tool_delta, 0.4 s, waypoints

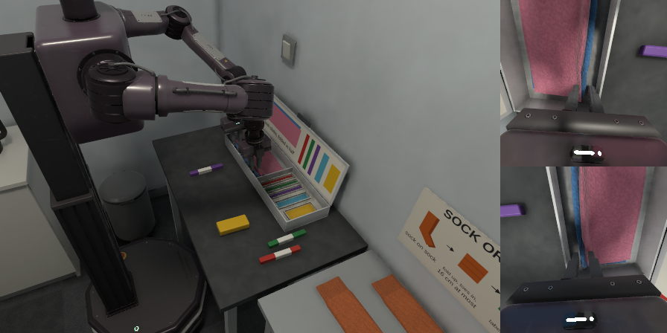R 41 802 938, 6 100 3, 90 -6 43, 17. L -34 803 1092, 5 100 2, -90 5 -43, 17. Base. Camera 847, 2 65 76, 100 -3 0

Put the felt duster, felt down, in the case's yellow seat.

R500493454507500494500 L491502452493500491500
